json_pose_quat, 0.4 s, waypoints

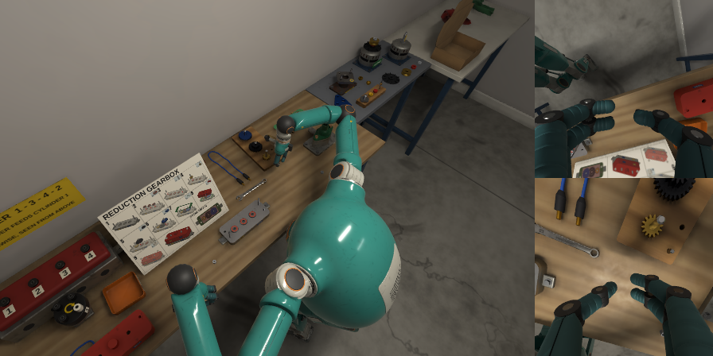R 387 -293 101, 6 1 -100, 10 -99 -1, 18, tips 0 -18 146, 12 17 146, -12 17 147. L 297 397 198, -1 0 -100, 62 78 -1, 22, tips 0 20 129, 12 -19 130, -12 -19 130. Base. Camera 10 514 1195, 28 -52 -81, -87 -50 2
{"right": {"position": [0.387, -0.293, 0.101], "rotation": [0.004, -0.998, -0.051, -0.028], "gripper": 0.018, "thumb": [0.000, -0.018, 0.146], "index": [0.012, 0.017, 0.146], "middle": [-0.012, 0.017, 0.147]}, "left": {"position": [0.297, 0.397, 0.198], "rotation": [0.003, -0.330, -0.944, 0.003], "gripper": 0.022, "thumb": [0.000, 0.020, 0.129], "index": [0.012, -0.019, 0.130], "middle": [-0.012, -0.019, 0.130]}, "base": [0.000, 0.000, 0.000]}

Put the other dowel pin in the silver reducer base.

{"right": {"position": [0.431, -0.381, 0.075], "rotation": [-0.047, -0.990, -0.123, -0.047], "gripper": 0.017, "middle": [-0.012, 0.016, 0.147]}, "left": {"rotation": [0.002, -0.331, -0.944, 0.002], "middle": [-0.012, -0.018, 0.130]}}
